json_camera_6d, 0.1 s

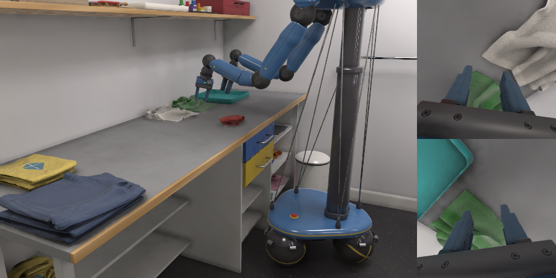R 104 -307 2276, -28 90 35, 49 44 -75, 45. L -43 -231 2071, -21 85 48, -98 -18 -11, 46. Base. Camera 1273, -2 -96 -29
{"right": {"position": [0.104, -0.307, 2.276], "rotation": [0.824, 0.035, 0.565, 0.494, 0.444, -0.748], "gripper": 0.045}, "left": {"position": [-0.043, -0.231, 2.071], "rotation": [0.006, 0.487, -0.873, -0.978, -0.180, -0.107], "gripper": 0.046}, "base": [0.000, 0.000, 0.000]}

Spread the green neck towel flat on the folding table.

{"right": {"position": [0.091, -0.299, 2.293], "rotation": [0.748, -0.037, 0.663, 0.614, 0.420, -0.669], "gripper": 0.044}, "left": {"position": [-0.039, -0.230, 2.094], "rotation": [-0.114, 0.447, -0.887, -0.976, -0.216, 0.016], "gripper": 0.045}, "base": [0.000, 0.000, 0.000]}
